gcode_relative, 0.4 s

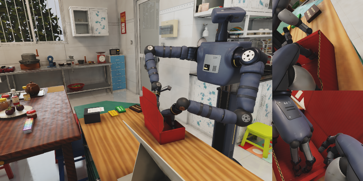R 485 -88 806, 0 31 -95, 84 52 17, 45, tips 12 5 120, 15 87 120, 7 44 74, -9 40 66, -21 39 60. L 453 -23 769, 3 -12 -99, -19 97 -12, 96, tips 15 13 123, 22 -95 127, 6 -103 126, -10 -40 66, -21 -39 59. Base. Camera 1054 768 1299, -42 -86 -29, -89 45 -3

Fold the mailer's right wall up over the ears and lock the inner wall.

T1 G91 G1 X1.1 Y6.7 Z0.0 A0.0 B0.0 C0.0 S33.1
T1 M100 (thumb) 2.1 2.1 -1.3
T2 G91 G1 X-2.7 Y-17.9 Z-0.8 A-0.1 B-0.1 C0.2 S96.0
T2 M100 (index) 2.1 -8.0 -3.4
T2 M100 (middle) 0.3 -2.2 -0.4
